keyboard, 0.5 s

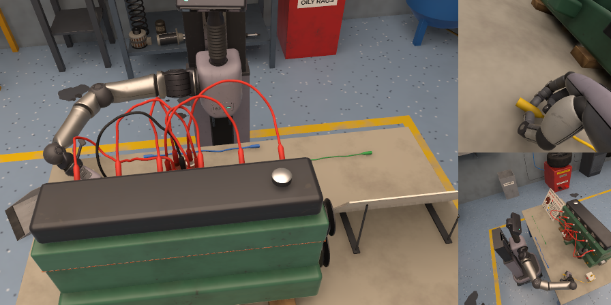R -469 1091 905, 25 93 29, 76 0 -65, 3, tips 14 27 90, 15 47 92, 6 37 56, -8 35 50. Base. Camera 1102, -3 72 69, 100 4 0

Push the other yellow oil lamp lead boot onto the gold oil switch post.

> r19 s2 e2 j1 x2 thumb 0 3 -1 index 1 -3 -2
